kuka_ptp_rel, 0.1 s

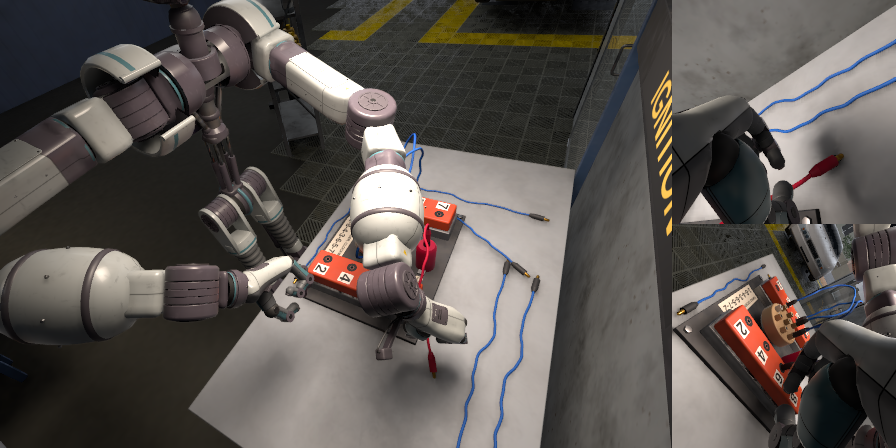R joints 110 91 -120 125 118 -36 -89, 474 -331 191, 45 12 -89, -6 99 10, 6, tips 24 39 133, 26 77 135, 8 54 93. L joints 83 -11 -94 53 49 -93 84, 727 -236 82, -22 19 -96, -92 -37 14, 6, tips 24 -39 134, 27 -78 135, 9 -54 93. Torso joints 563. Base. Camera 800 -596 807, -43 57 -70, 87 48 -14

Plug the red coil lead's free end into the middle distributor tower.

R: PTP_REL {A1 -0.10, A2 0.50, A3 -0.26, A4 -0.25, A5 2.49, A6 -0.03, A7 -3.47}
R: GRIP(5.8)
L: PTP_REL {A1 -0.42, A2 -0.60, A3 -0.85, A4 -0.27, A5 -1.74, A6 0.09, A7 2.93}
L: GRIP(6.9)
